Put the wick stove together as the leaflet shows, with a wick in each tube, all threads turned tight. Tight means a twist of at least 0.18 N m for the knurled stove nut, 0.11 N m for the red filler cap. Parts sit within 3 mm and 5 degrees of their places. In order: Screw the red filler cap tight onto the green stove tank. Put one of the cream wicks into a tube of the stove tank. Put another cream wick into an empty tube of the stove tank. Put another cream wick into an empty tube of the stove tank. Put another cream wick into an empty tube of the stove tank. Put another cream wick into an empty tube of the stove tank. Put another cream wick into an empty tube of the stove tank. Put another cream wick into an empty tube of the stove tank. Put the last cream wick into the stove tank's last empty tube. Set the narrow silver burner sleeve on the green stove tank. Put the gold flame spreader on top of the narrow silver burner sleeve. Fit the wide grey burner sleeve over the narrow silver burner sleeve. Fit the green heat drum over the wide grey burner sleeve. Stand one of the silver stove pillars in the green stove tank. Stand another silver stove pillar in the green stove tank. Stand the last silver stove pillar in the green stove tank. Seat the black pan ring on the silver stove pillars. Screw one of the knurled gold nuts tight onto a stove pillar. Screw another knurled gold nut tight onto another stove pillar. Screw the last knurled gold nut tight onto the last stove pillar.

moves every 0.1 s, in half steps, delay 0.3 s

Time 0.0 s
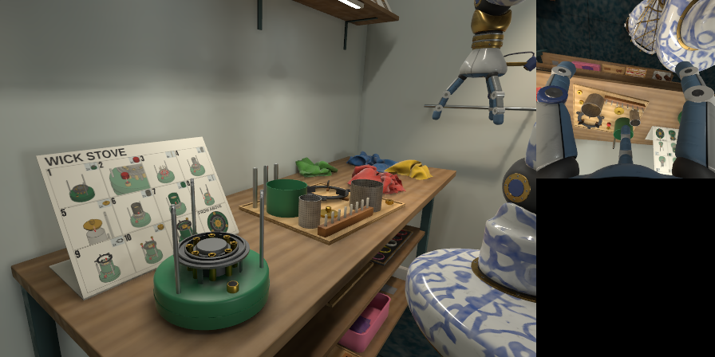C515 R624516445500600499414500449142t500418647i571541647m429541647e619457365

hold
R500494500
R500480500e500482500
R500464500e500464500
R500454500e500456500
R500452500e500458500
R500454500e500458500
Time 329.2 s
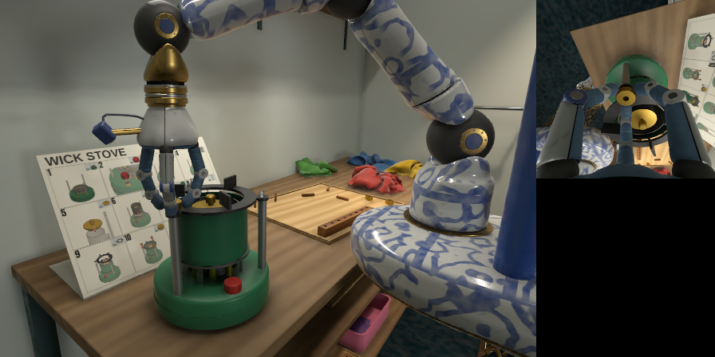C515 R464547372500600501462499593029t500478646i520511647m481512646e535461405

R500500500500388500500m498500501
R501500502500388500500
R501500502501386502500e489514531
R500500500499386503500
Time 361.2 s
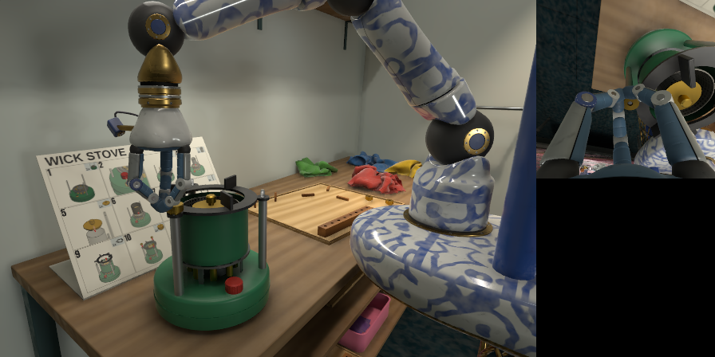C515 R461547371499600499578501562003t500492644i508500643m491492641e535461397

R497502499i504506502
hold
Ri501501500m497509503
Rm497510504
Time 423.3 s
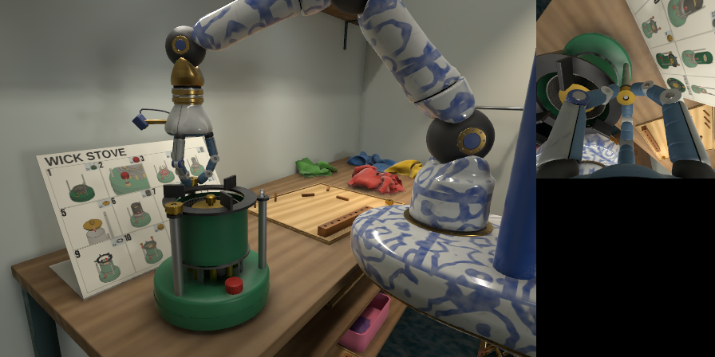C515 R462547412500600500529500596021t500482646i517506645m486512646e539457409

R500498500500520500500t500516492i476496488m517479486
R500496500500512500500
R502496499i477499489m516477486
hold
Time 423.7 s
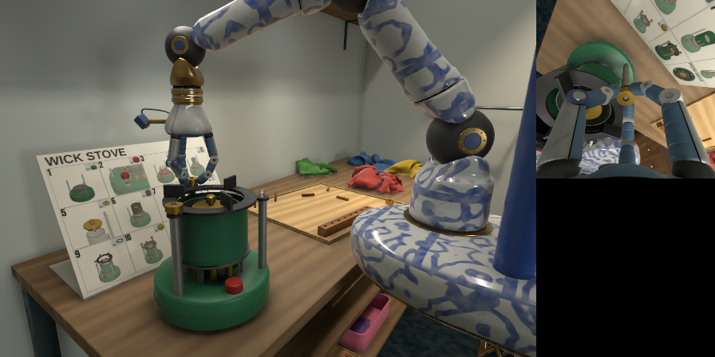C515 R462547412500600500548500588020t500483645i517504645m486514646e539457408

Ri477501489m515475486
R502498499t500514493i480500490m513478488
Rt500506497i492499497m507492496
Rt500499500i501500500m500501500
Rt500499500m499501500
R502498499500498500500t500498500i501501500m498500500
R502498499500480500500t500498500i501502500m498500500
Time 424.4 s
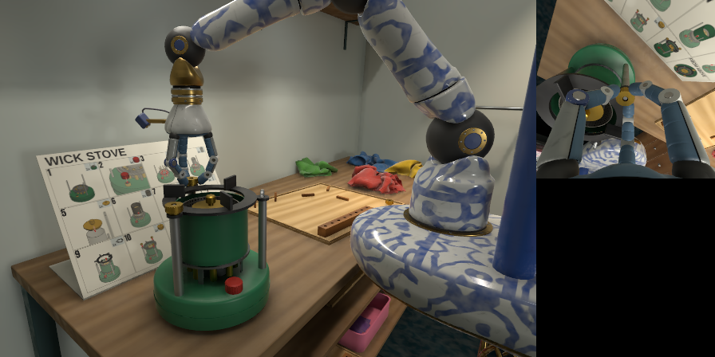C515 R462547412500600500551500586022t500482645i517504645m486515646e539457408

R502498499500462500500t500496500i502502500m497501500
R500498500501468502500t500497500i502502499m497501500
Rt500499500
Rt500499500i501503500m498499500
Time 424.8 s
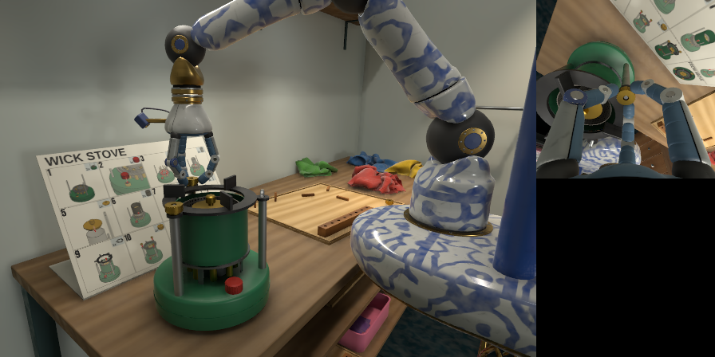C515 R462547412500600500538500593027t500479645i520506645m484516646e539457408

Rt500498500i501504501m497498500
Rt500497501i501505502
Rm497498501
Rt500500501i500502501m499498501
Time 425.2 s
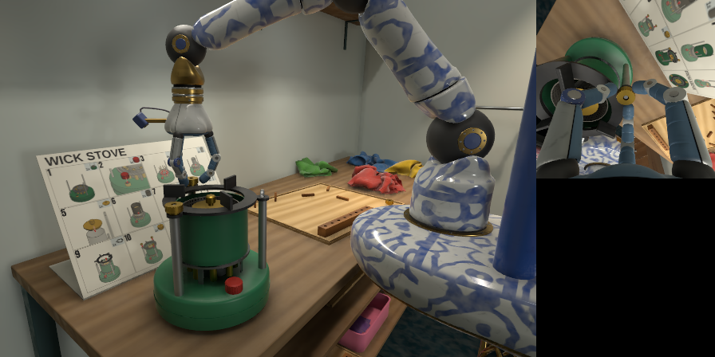C515 R462547412499600500532500595031t500477645i521509645m481515646e539457409

R501500502499500498500t500506500i495498500m505495500
Rt500511500i490495500m510493500
R501502502t500504499i495497498m506496498
Rt500508496i488493494m512493493
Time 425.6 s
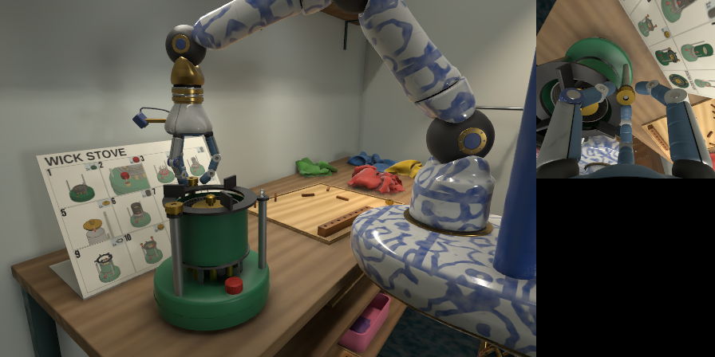C515 R462547412500600500532500595032t500476647i521512646m479513647e539457409

R501500502500502500500t500514492i482490488m519488487
R500500500500506500500t500516492i481490489m520488488
R500498500500514500500t500511495i486494493m514491492
R500498500500524500500
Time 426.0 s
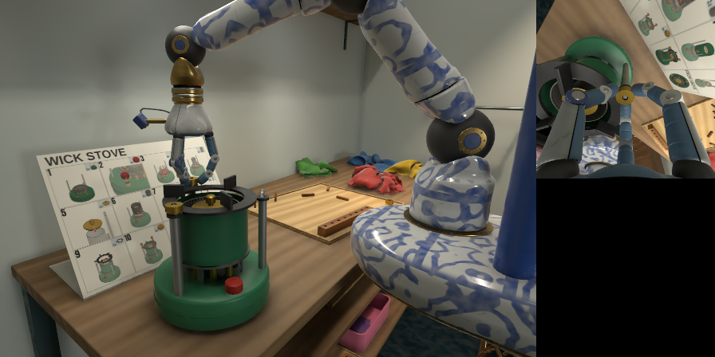C515 R462547412500600500533500594022t500481646i516508645m484510646e539457409

R500498500500530500500m514490492
R500498500500530500500t500512494i484494492m514488491
R500498500500532500500t500514493i482494490m516486489
R500498500500532500500t500515492i479494489m518483488
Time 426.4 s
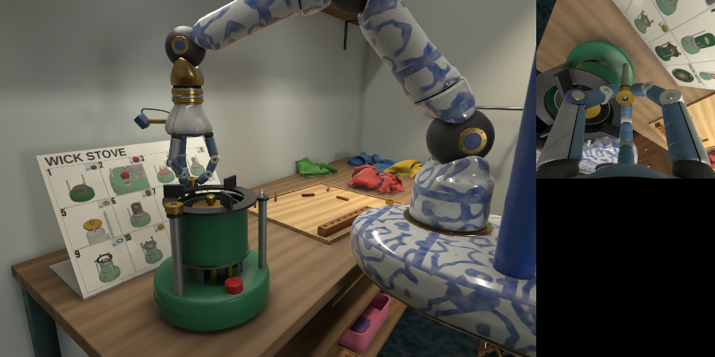C515 R462547412500600500547500588021t500481645i517507645m485512646e539457408

R500498500500532500500t500516492i478494488m518482487
R500498500500530500500i477495488m518481486
R500498500500524500500
R500498500500520500500m517480487
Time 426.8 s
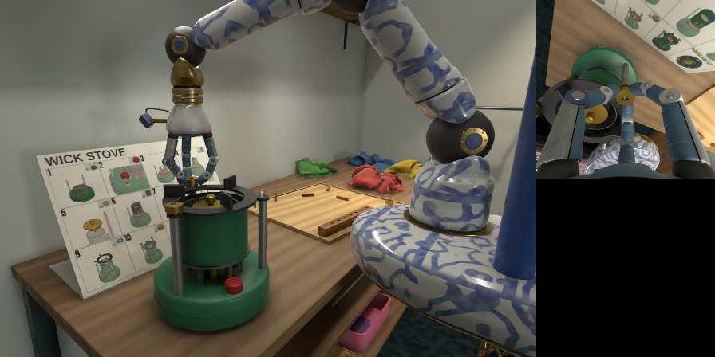C515 R462547413500600500567500575021t500482645i516506645m486512645e539457406

R500498500500514500500
Ri477496488m516479487
hold
Ri476497488
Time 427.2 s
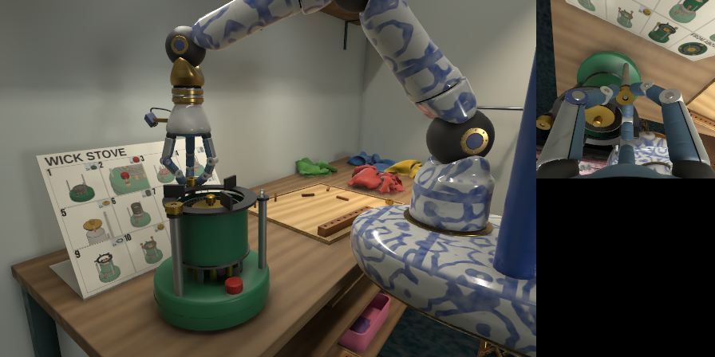C515 R462547412500600500577500564020t500482645i517506645m486512645e539457406

Rt500513494i479497490m515483489
Rt500506498i491499497m506493497
R500496500t500499500i500499500m500501500
Rt500499500i501500500m499501500
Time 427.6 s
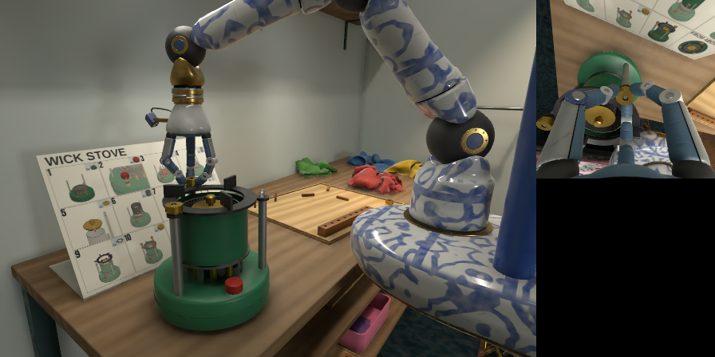C515 R462547412500600500577500564020t500482645i516506645m485511645e539457406

R500494500t500498499i501501499
R500480500t500498499i501501499m499500499
R503464501t500496500i503502500m497501500
R515466511500494500500t500497500i504502500m496502499
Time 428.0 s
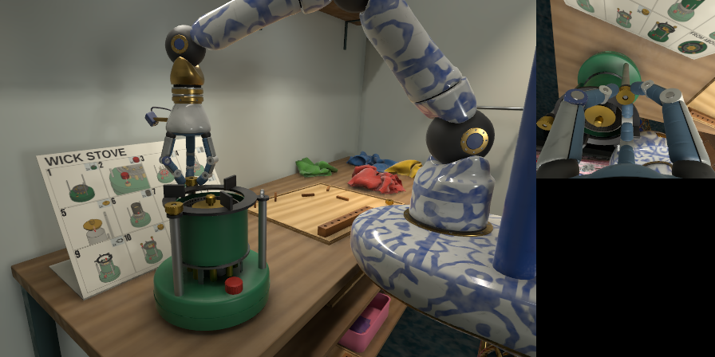C515 R462546412500600500577500564025t500480646i518507645m483513646e539457406

R532478524499486498500t500497501i504504501m495501501
R550492542500478500500t500497501i503504501
R569506555502472499500i502504501m497500501
R581514563502470499500t500498501i501503501
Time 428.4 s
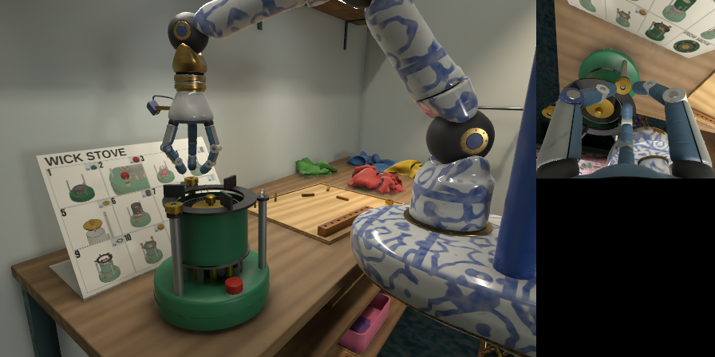C515 R466540415500600499574500567032t500476645i522509645m480514645e543454407

R584518564500468500500m499500500
R585520566500466500500
R585522566502466499500
R585522566501466497500
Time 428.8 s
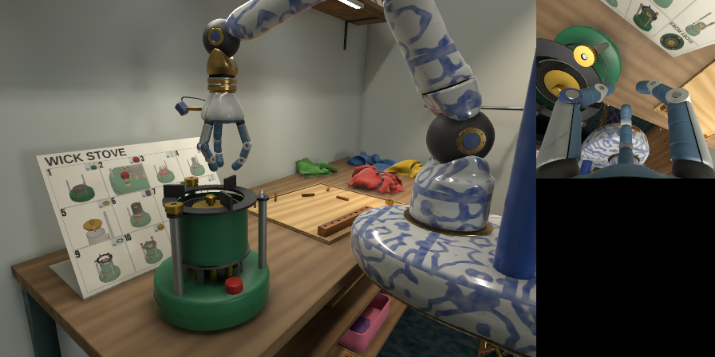C515 R482543428500600500557500582037t500473647i523513646m477514646e555447411

R585524566501466497500
R583526567502466499500
R582526565502466499500
R584526564502466499500
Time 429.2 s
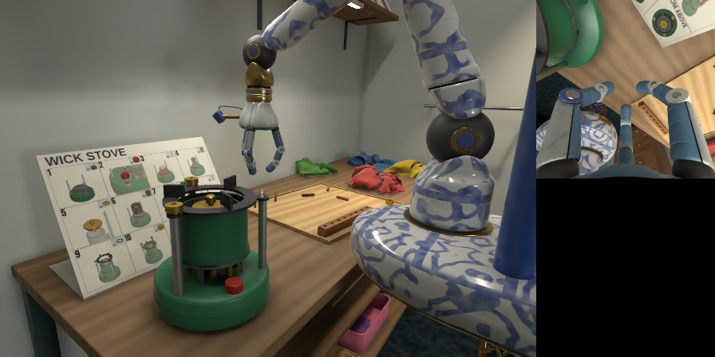C515 R501548442500600500534500594038t500473647i523513647m477514646e565444414

R585526566502468499500
R583526567502468499500
R582526565501466497500
R584528564501466497500
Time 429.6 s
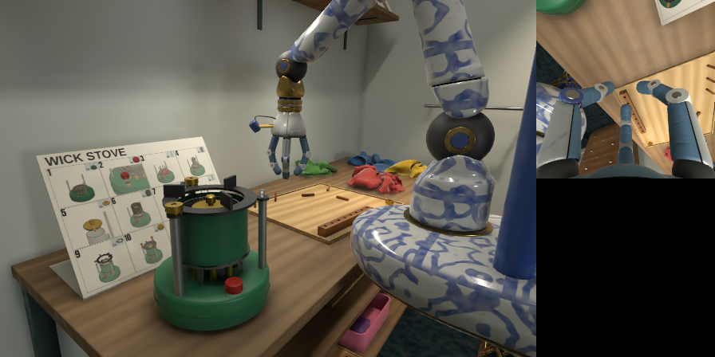C515 R519554456499600500509500600038t500473647i523513647m477514646e571442417

R584528564502466499500
R584528564502466499500
R582528565502466499500
R583528567502466499500
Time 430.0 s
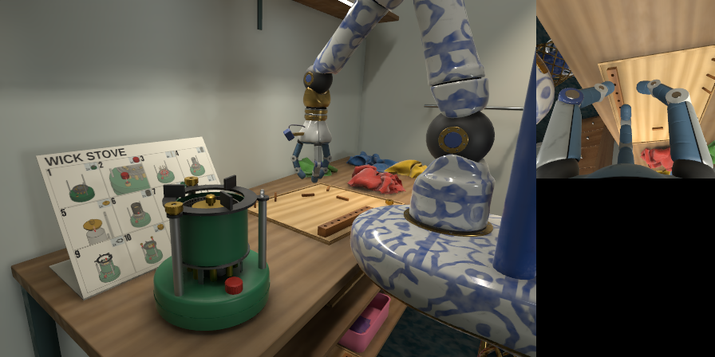C515 R538560470500600500484500599038t500473647i523513647m477514646e574443422

R584528564502466499500
R584528564504466498500
R582528565503466497500
R582530565501466497500
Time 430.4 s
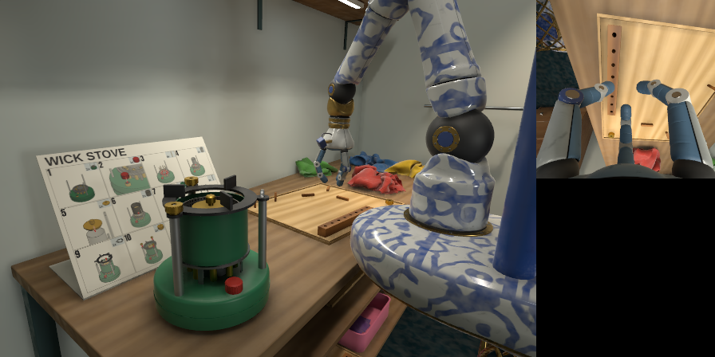C515 R556566484499600500459500591038t500473647i523513647m477514646e576445431

R584530564502466499500
R584530564502466499500
R581530563502466499500
R582530565502466499500
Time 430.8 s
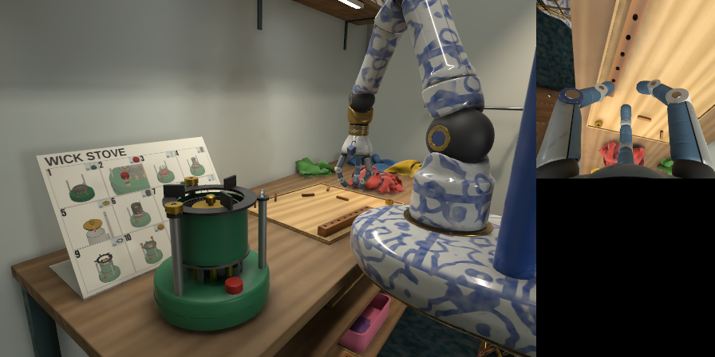C515 R574573497500600500437500578038t500473647i523513647m477514646e580450443

R584530564502466499500
R583532563502466499500
R578534562504468498500
R575534559504470498500
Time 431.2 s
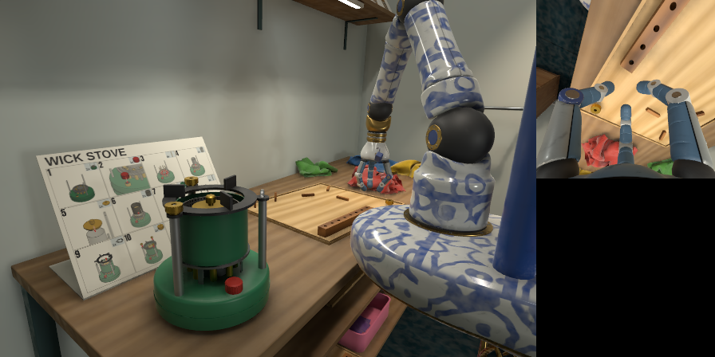C515 R592580511499600499419500559038t500473647i523513647m477514646e589457456

R568534554502470499500
R552530541502476499500
R531524526502484499500
R514514513
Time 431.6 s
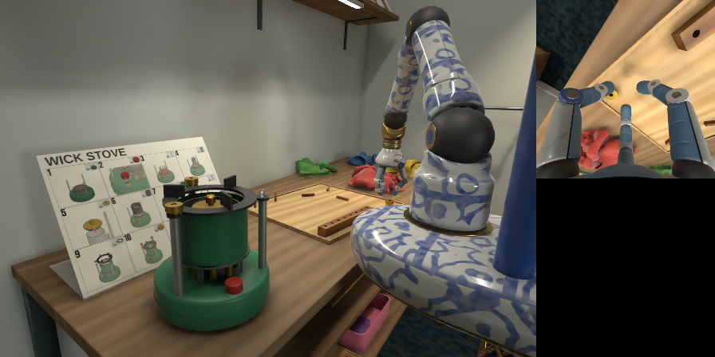C515 R609587524499600499408500538038t500473647i523513647m477514646e600468467

hold
hold
hold
hold
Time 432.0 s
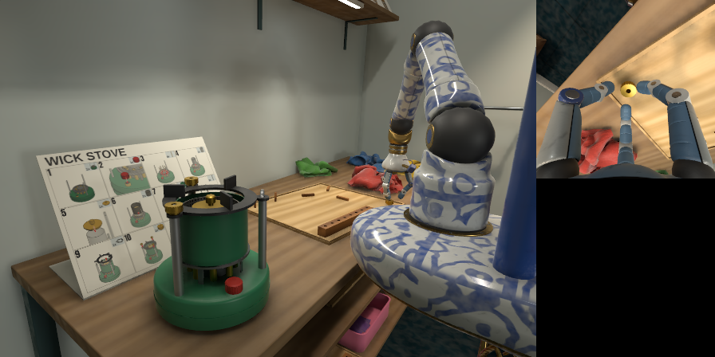C515 R613591527500600500405500532038t500473647i523513647m477514646e603472470

R494514502t500502500i499500500m501499500
R491526504500498500500t500505500i496498500m504497500
R491528504t500505500
R494522502t500505500i496498500m504497500
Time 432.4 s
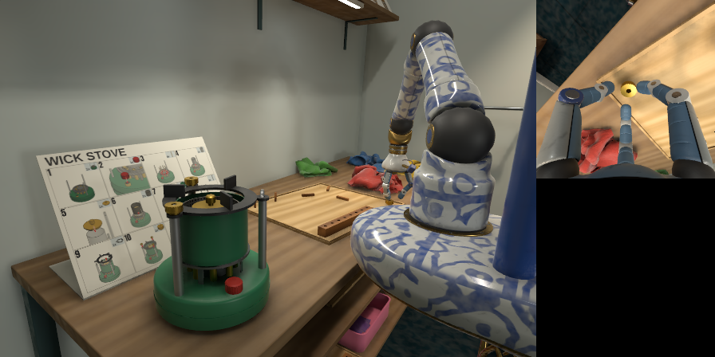C515 R613592528500600500405500532037t500474647i523513647m477514646e603472470

R496512502t500505500i496498500m504498500
Rt500505500i496498500m504498500
Rt500499500i496497500m504498500
R500498500t500502499i498498499m502498499
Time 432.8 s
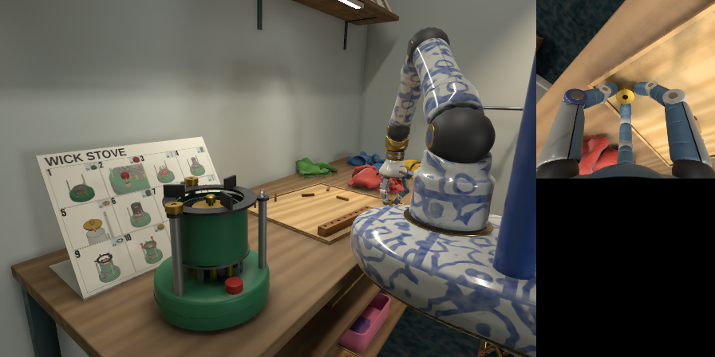C515 R612597528500600500405500531027t500480647i519511647m482511646e602475473

R500488500t500506497i493496496m507496496
R498476496500498500500t500511496i489494494m511494494
R487464484500486500500t500511496i488494494m512493494
R473460466500474500500
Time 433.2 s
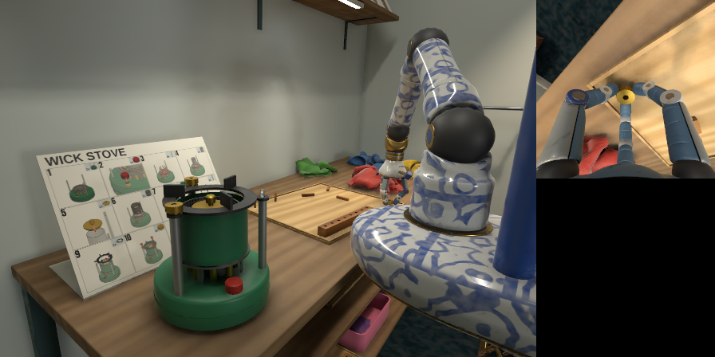C515 R611596528500600500405500531024t500480647i518509647m483510647e602475472

R456456447500464500500
R444456430500454500500
R437458422500450500500
R435460419499450498500
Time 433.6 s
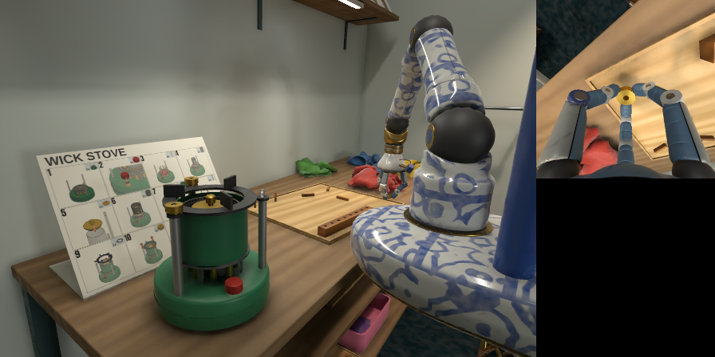C515 R606587521500600500401500514022t500482646i517510646m484510646e600466465

R435462419499450498500
R434464417498450501500
R433466420498450501500
R433466418497450499500
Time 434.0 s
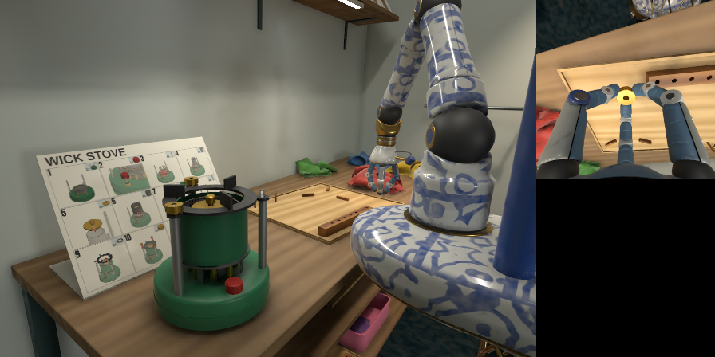C515 R592579504500600501403501477021t500482646i517510646m484510646e596454451

R433468418497450499500
R434468417498448501500
R434468417498448501500
R433468418498450501500
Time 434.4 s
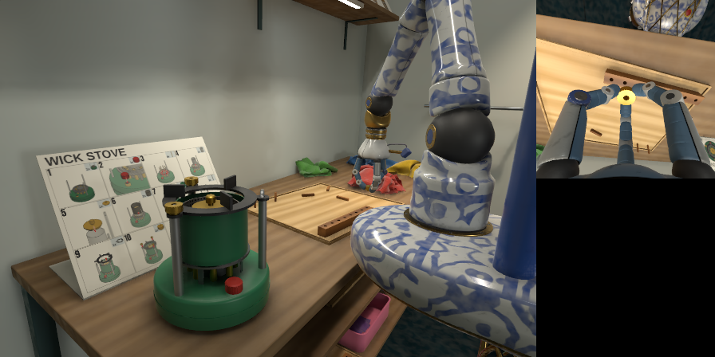C515 R578572487501600501418501443021t500482646i517510646m484510646e591446437

R433470418496450502500
R433470418496450502500
R432470416498450501500
R432470416498450501500
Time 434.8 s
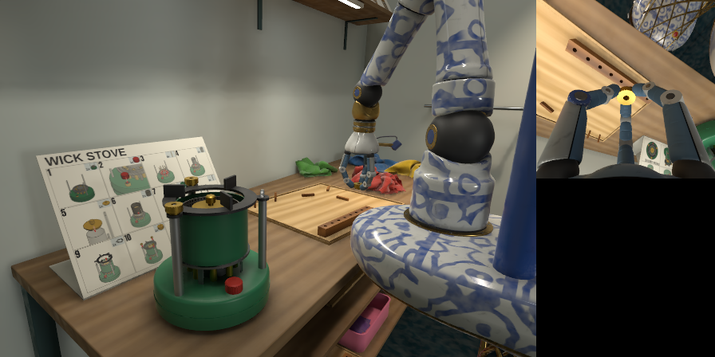C515 R563565469500600501445501416021t500482646i517510646m484510646e588441421

R432470416498450501500
R432470416496450502500
R432470416496448502500
R432470416496448502500
